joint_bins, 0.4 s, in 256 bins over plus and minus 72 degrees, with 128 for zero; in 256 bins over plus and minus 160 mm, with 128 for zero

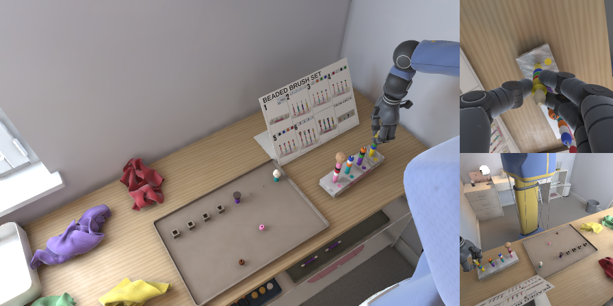R joints 61 86 -83 98 -69 -5 -48, 534 -742 155, 1 0 -100, -85 52 0, 5, tips 0 -15 176, 15 12 177, -15 13 177. Torso joints 880. Base. Camera 133 215 1258, 50 -36 -79, -64 -77 -6

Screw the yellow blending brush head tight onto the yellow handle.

124 129 132 129 129 128 200 0 128 128 128 128 128 128 128 128 128 128 128 128 128
